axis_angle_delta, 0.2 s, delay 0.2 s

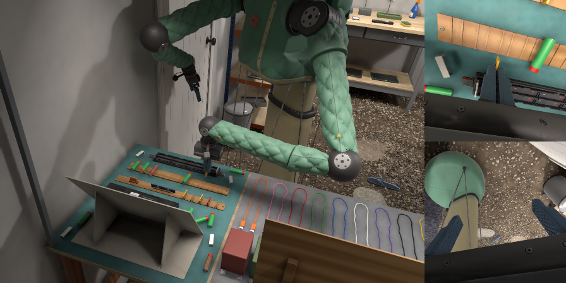R 227 -395 86, -29 0 -96, -19 -98 5, 110. L 508 191 66, 0 1 -100, 64 -77 0, 2. Base. Camera 1153 1152 1004, -47 -68 -57, -84 53 6

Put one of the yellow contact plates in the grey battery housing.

right position: 0.0 0.0 0.0
left position: -2.2 -7.7 -1.2; rotation: -0.88 -0.18 -0.43 0.1; gripper: 0.0
base: 0.0 0.0 0.0
